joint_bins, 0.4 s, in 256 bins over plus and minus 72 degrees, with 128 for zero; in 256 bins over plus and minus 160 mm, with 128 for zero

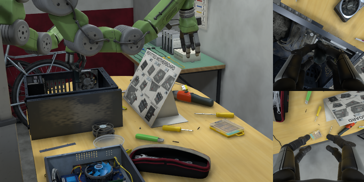R joints -1 32 37 58 118 154 55, 657 -177 380, 20 5 -98, 45 88 14, 43, tips 19 -30 147, 18 30 146, -18 30 147, -18 -30 147. L joints 34 -12 64 55 129 135 -77, 432 432 201, 0 0 -100, 99 13 0, 0, tips 22 5 144, 18 -8 146, -18 -2 144, -18 8 146. Torso joints 806. Base. Camera -385 -1315 759, 53 78 -34, 82 -57 -2

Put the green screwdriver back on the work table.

128 128 128 128 128 128 128 87 128 128 128 128 128 128 128 128 128 128 128 128 128 129 127 130 125 132 143 0 127 118 122 128 141 117 128 141 118 128 114 117 128 128 128 128
